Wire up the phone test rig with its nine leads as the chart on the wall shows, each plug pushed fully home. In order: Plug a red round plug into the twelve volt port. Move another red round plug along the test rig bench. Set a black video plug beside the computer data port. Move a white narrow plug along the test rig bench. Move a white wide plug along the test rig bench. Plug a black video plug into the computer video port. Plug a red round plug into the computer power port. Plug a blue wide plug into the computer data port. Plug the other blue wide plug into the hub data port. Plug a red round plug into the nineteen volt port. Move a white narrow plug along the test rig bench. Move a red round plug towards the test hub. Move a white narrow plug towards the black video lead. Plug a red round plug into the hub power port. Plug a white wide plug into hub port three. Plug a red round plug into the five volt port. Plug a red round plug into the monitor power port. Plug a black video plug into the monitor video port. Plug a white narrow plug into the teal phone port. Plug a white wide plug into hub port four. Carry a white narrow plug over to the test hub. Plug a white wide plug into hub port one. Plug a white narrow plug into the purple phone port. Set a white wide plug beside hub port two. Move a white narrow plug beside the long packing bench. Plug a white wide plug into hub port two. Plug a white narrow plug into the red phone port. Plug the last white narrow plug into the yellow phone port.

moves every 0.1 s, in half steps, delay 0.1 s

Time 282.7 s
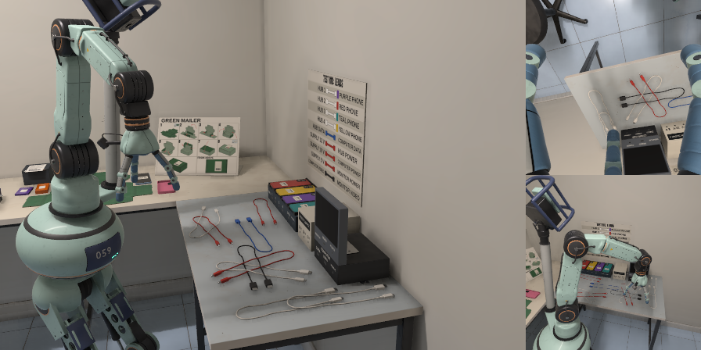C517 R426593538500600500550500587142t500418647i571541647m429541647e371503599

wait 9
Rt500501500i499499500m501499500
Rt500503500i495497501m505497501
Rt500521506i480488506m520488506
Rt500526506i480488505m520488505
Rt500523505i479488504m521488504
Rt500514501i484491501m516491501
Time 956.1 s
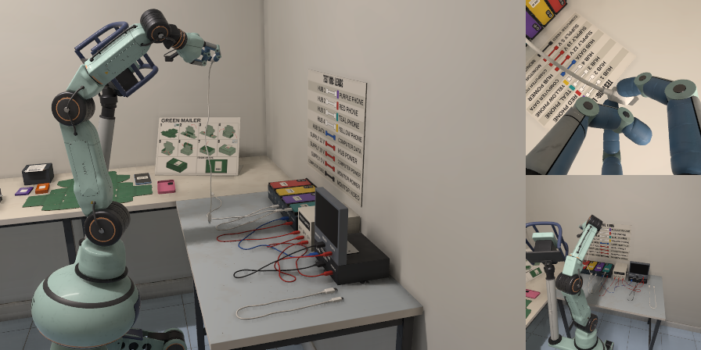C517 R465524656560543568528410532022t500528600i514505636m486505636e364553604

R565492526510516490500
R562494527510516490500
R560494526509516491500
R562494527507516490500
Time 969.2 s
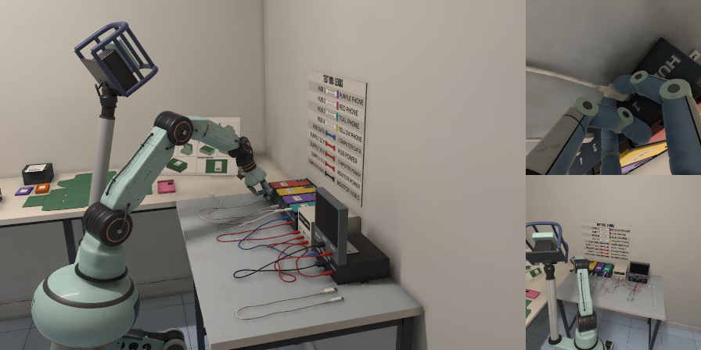C517 R504668714542590510586457527021t500528602i514501639m487501639e427579646

hold
R504500501501500496500
R506498502500498493500
R506498502503500492500
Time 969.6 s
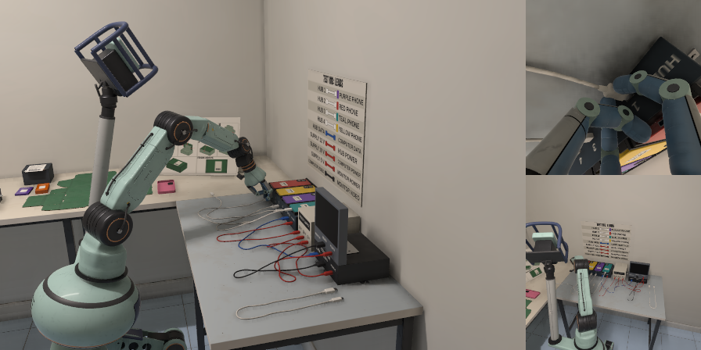C517 R505668714544589510585455527021t500528602i514500638m487500638e427579646

R509498501503500492500
R510500503501500491500
R510500503501500491500
R509500501
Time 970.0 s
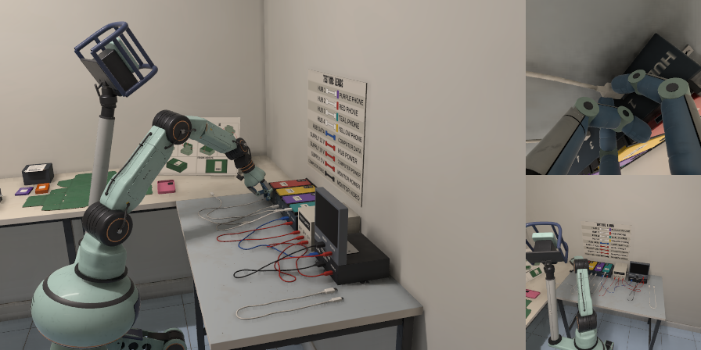C517 R506668714550586512582449526021t500528602i514499638m487498638e426578645

hold
R506502502
hold
hold
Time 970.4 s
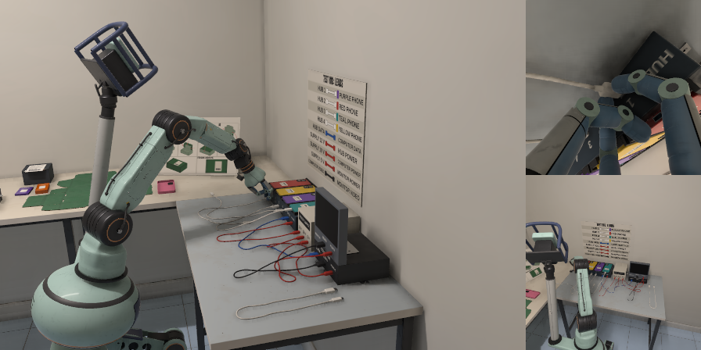C517 R506667715550586512582449526021t500528603i514499638m487498638e426578645

R500502500
R497502498
hold
R500502500
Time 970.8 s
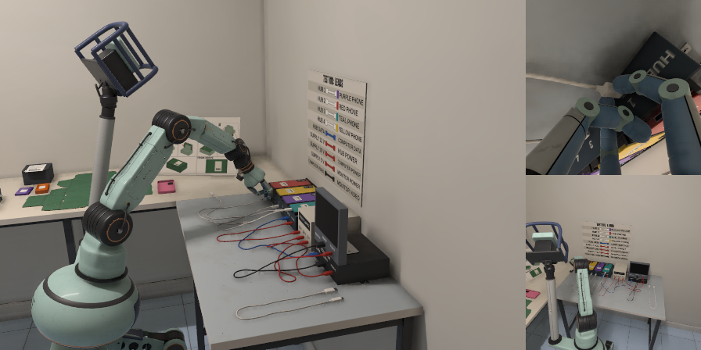C517 R506667714550586512582449526021t500528602i514501639m487500638e426577645

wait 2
Ri507505498m493506499
Ri506508498m494508499
Ri505509498m494509499
Rt500500498i510510505m489510505
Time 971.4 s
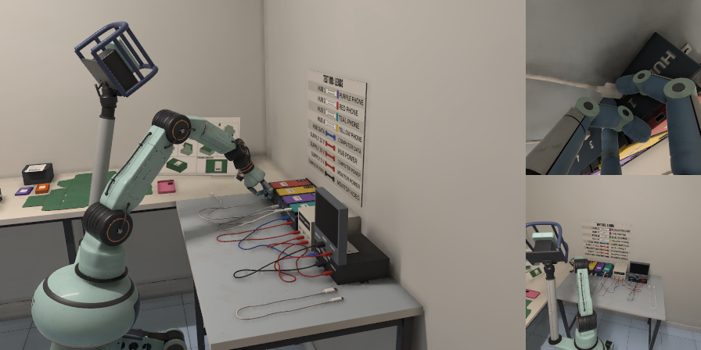C517 R506668714550586512582449526025t500528603i517504637m484504637e426578645

Ri502503505m496504505
Ri499500503m502501503
Ri498499503m507500502
Ri500500504m510500502
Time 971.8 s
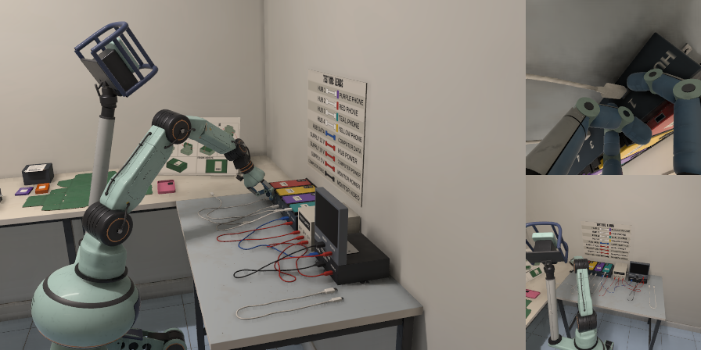C517 R506668714550586512582449526034t500528601i521511641m480509641e426578645

Rt500500501i502501504m509500502
Rm503502503
Rt500500502m493505505
Rm484508505
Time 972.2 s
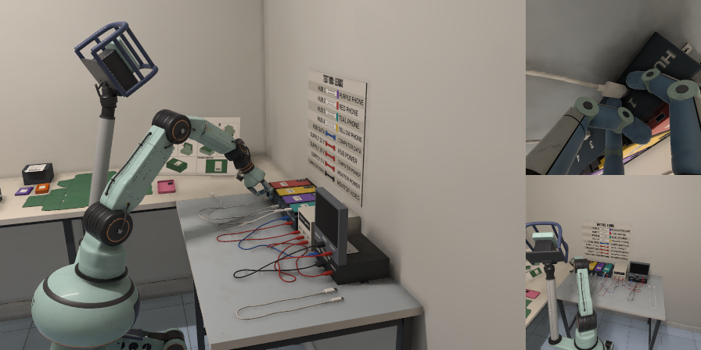C517 R506668714550586512582449526031t500528601i523512645m486509645e426577645

R500502500m485505503
R494500498500500503500m489502499
R487500498501502506500m492503498
R475500497500504510500m498503497
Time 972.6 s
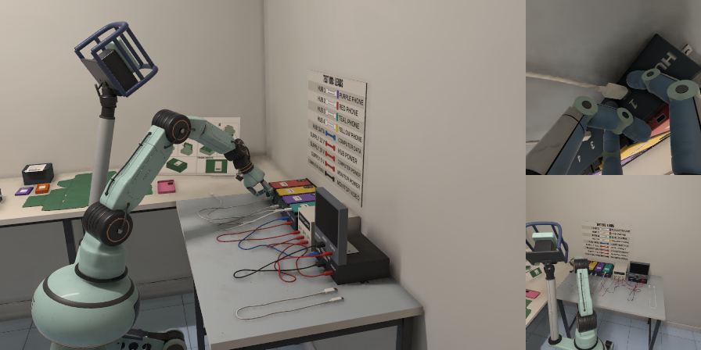C517 R505668714549586512582450526040t500528603i523512645m473512647e425577645

R466500496500506514500i499500501m504501500
R472500495501504513500m507500501
R482500497501502508500
R491502499499502504500m504499501
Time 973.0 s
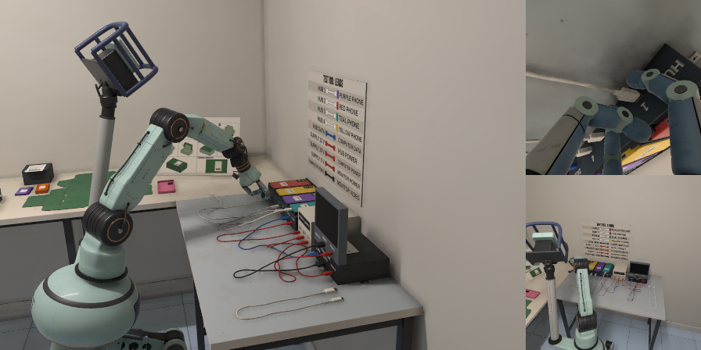C517 R499668713543590511587456523039t500528603i523512646m474514646e424576644

hold
hold
hold
R501498498
R501498498502500501500
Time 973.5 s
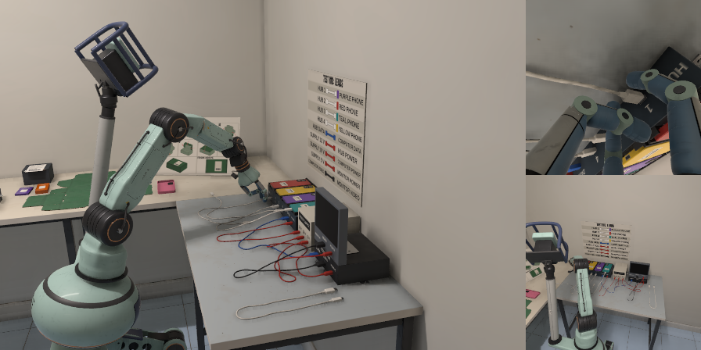C517 R498668713541591510588458522036t500528603i522512646m478513647e424576644

hold
hold
hold
Ri492496501m509495501
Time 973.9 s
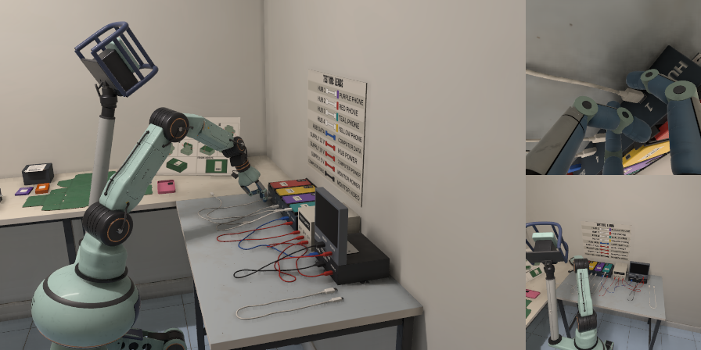C517 R498668713541591511588458522036t500528603i522512646m478513647e424576644

hold
Ri491495500m510494499
Ri488494497m512493496
Ri489494497
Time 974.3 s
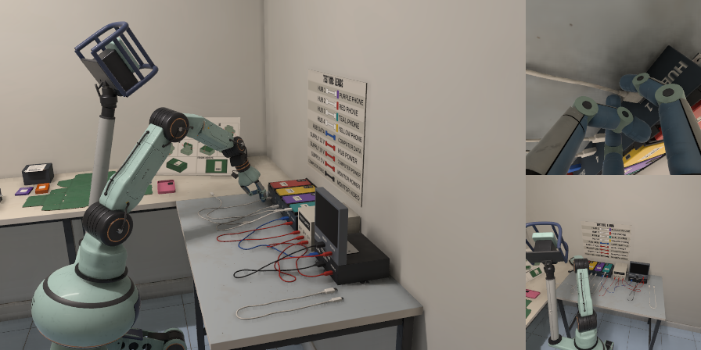C517 R498668713541591511588458522020t500528603i512506647m489506647e424576644

hold
Rm504498498
Ri496498498
Rt500500498
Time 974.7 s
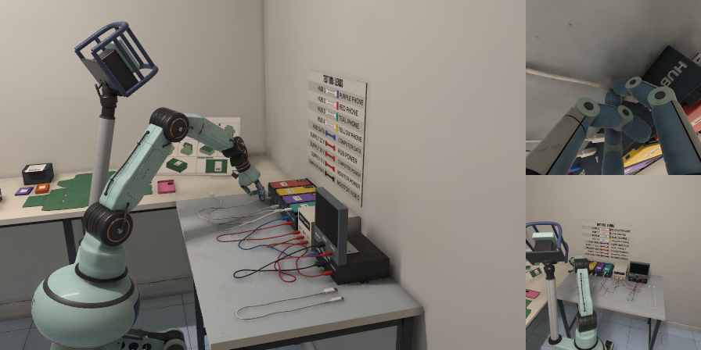C517 R498668713541591511588458522015t500528601i508504646m492504646e424576644

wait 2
R501500498
R506500499
R509498501t500500501
R510498500
R510498500t500500501
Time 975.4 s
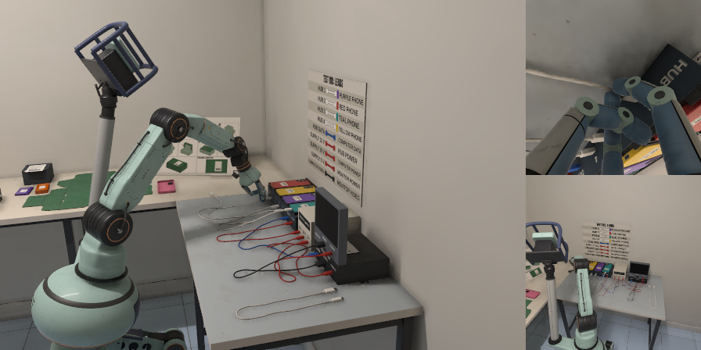C517 R499668713541591511588458522014t500528601i508502646m492502645e425576644

R512496501t500500501
R513498502
R513498502t500500498
R513498502
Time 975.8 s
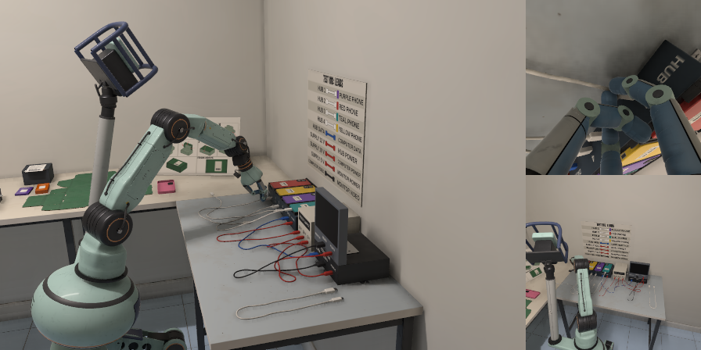C517 R501667713540591511588458522014t500528602i507499644m492498644e425577644

R513498502i495505499
R515498503i492509499
R517498504t500500501i491511500
R518500503i490511499
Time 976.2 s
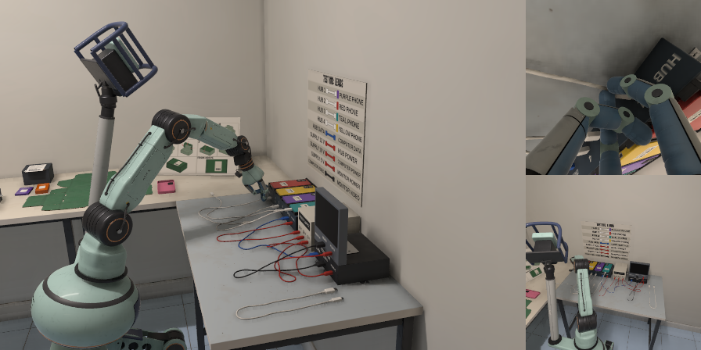C517 R502667714540591511588458522014t500528600i507498644m492497644e426578645

R518500503t500500501
R501500498t500500501i491511499
Ri492512500
Rt500500501i492512499
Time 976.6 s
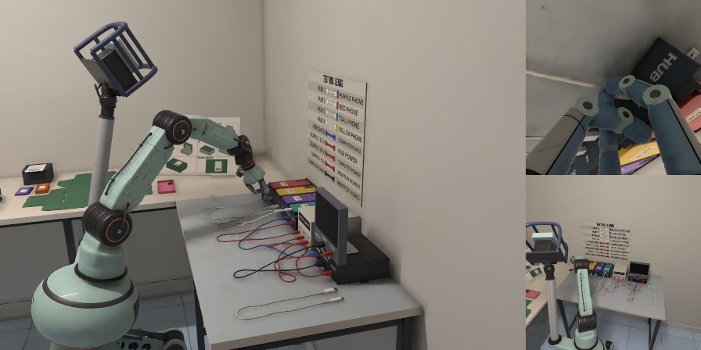C517 R502667714540591511588458522013t500528602i506499645m491498644e426577645

Rt500500499i491511498m505504500
Rt500499498i491511497
Ri490510496
Ri504511500m493511502
Ri505510500
Rt500501501i505510500m492511502
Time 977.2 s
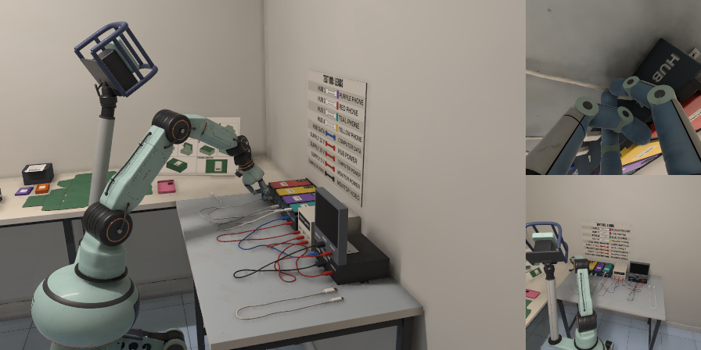C517 R502667714540591511588458522015t500527600i508501642m489501644e426577645

Ri506510501m493514503
Rt500501502i509512503m493515501
Ri513515507m495506501
Ri513516507m499498500
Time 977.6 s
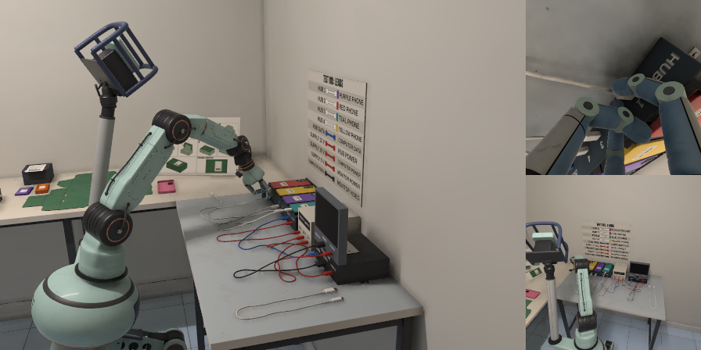C517 R502667714541591511588458522031t500529602i515505643m480517647e426577645

Rt500499498i513515506m501494500
Ri503501502m502495500
Ri497494500
Ri494493499
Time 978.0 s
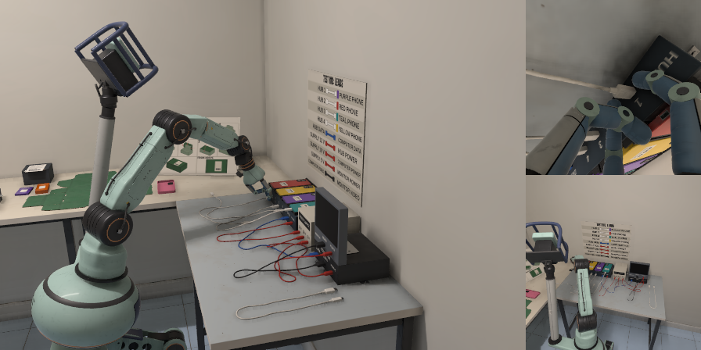C517 R503667714541591511588458522036t500528600i523515648m481511647e426578645

hold
Rt500500501i497498499
R497490498t500480520i501500488m498501488
R491468496t500453531
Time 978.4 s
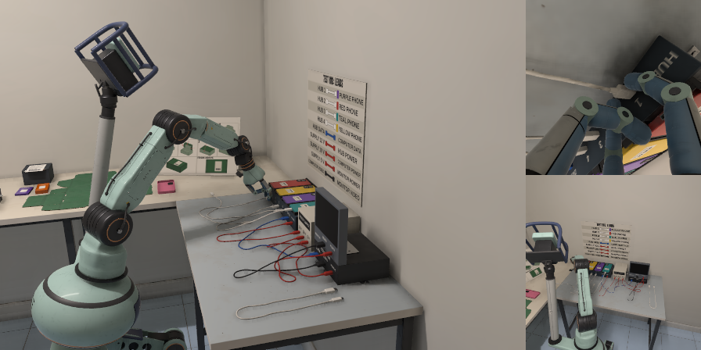C517 R502666713541591511588458522027t500524606i518510644m482511644e426577644

R482452477498500503500t500456527i501501489m498500489
R471450440496498512500i501501495m499500495
R464464406495496521500t500489503i500500497
R463484386493494527500
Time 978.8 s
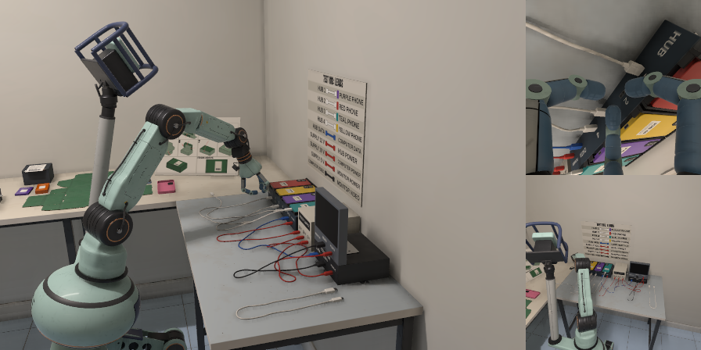C517 R497657705536593510590463524026t500481633i519511633m481511633e422572639

R466500382491494530500
R466506382488494531500
R466506382488494531500
R467506384490496527500
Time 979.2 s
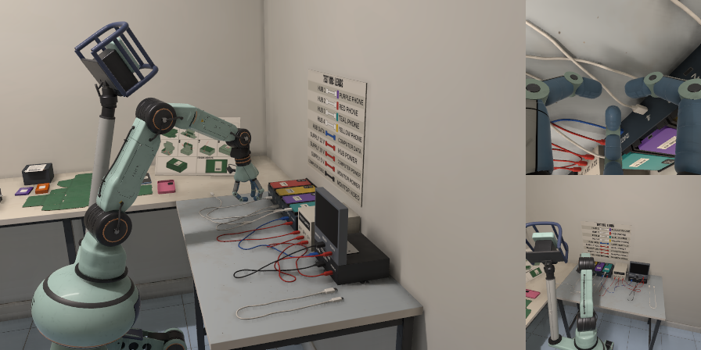C517 R488657676513599504594487531028t500478632i519511633m481511633e417564624

R473506397491496523500
R479504426494498515500
R485504455496500509500
hold
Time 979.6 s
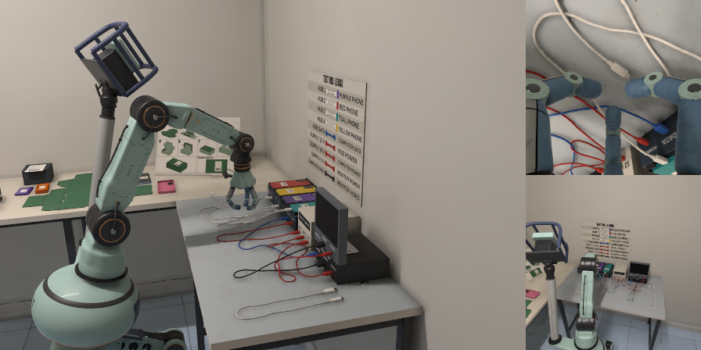C517 R483658660501600501595498532028t500478632i519511633m481511633e414562619

R498500496
R500500500
hold
Rt500511504
hold
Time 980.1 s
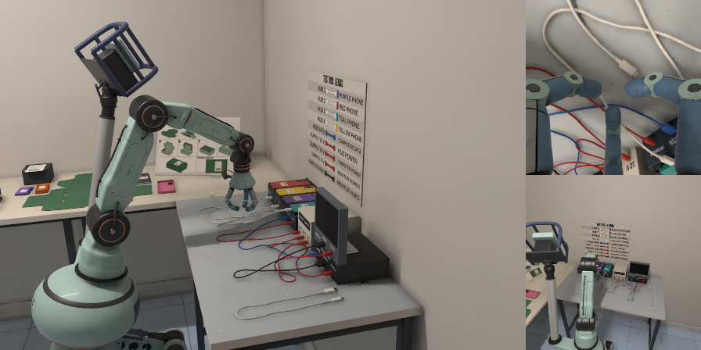C517 R482658659500600500595500532027t500479633i519511633m481511633e414561619

Rt500518495
Rt500521487
Rt500521486
Rt500519484
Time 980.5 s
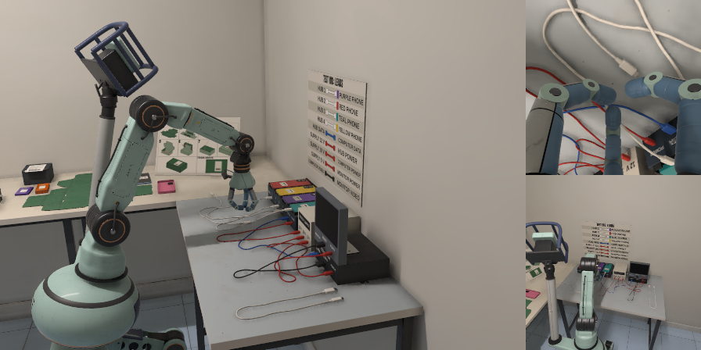C517 R482658659500600500595500532015t500502627i519511633m481511633e414561619

Rt500517483
Rt500515483
Rt500511487
hold
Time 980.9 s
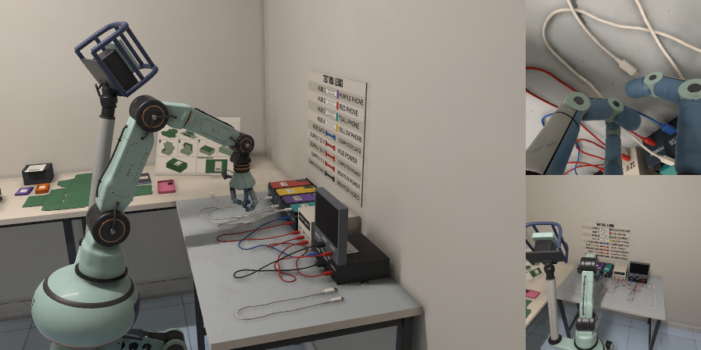C517 R482658659500600500595500532029t500524606i519511633m481511633e414561619

hold
R500510503500502500500
R500522507500506500500
R497536510499512502500t500500501
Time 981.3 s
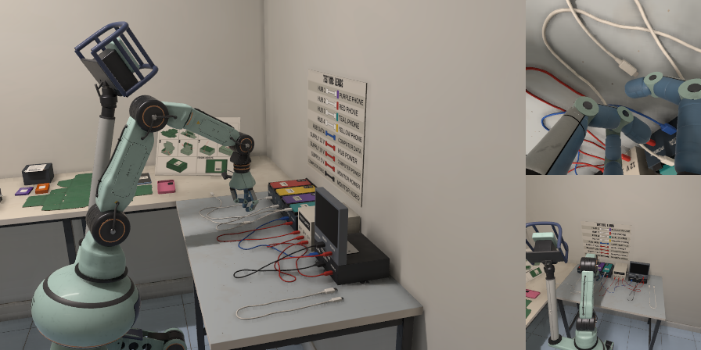C517 R483660659500600500595500531032t500528601i519511633m481511633e415562619

R495546514500516500500
R498548513500516500500
R499546509500514500500
R499538504500508500500
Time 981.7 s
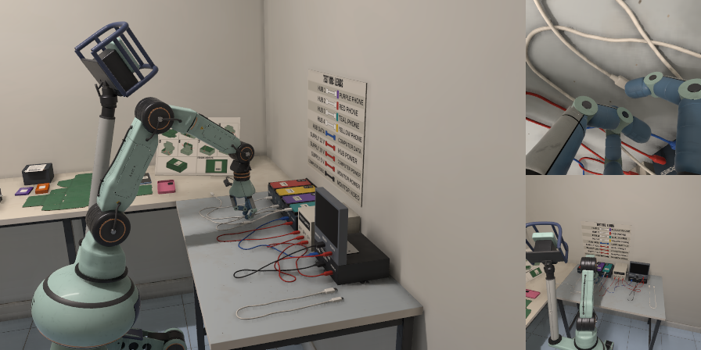C517 R482669662499600499598501521032t500528602i519511633m481511633e419565622

R500526500
R500516500
R500512500
hold
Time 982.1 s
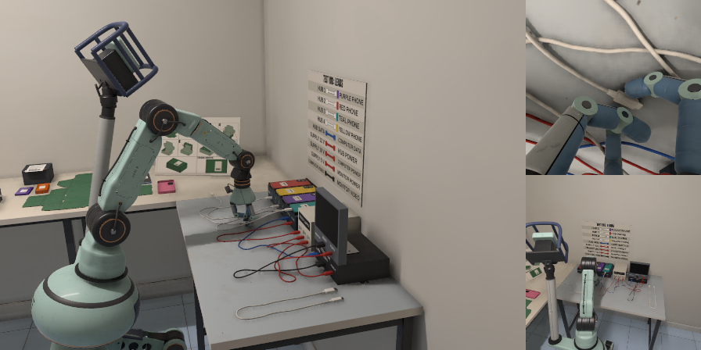C517 R482674662500600499598500518031t500528602i519511632m481510632e421566623

hold
hold
R497502500
R497498500
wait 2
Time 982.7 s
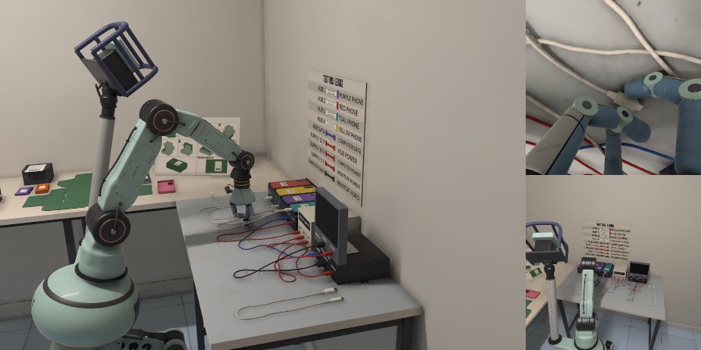C517 R482674662500600500598500518032t500528602i519511632m481511632e420565623

hold
Ri493496502m507496502
Ri490495498
Ri490494498m510495498
R499502502i489494495m511494495
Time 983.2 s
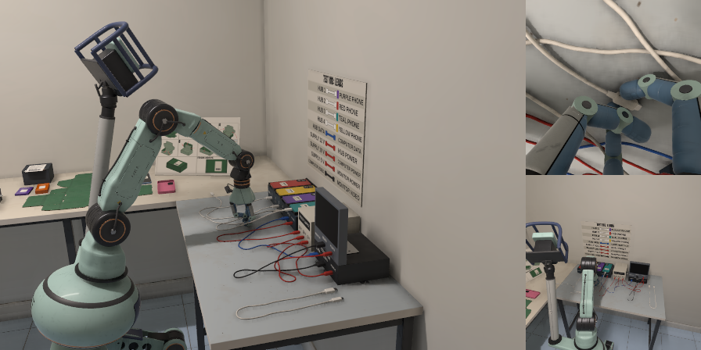C517 R482674662500600500598500518022t500528602i513507633m487507634e420565623

Ri489494494m512494492
Ri488496494
Ri489499494m511497494
Rm510499495
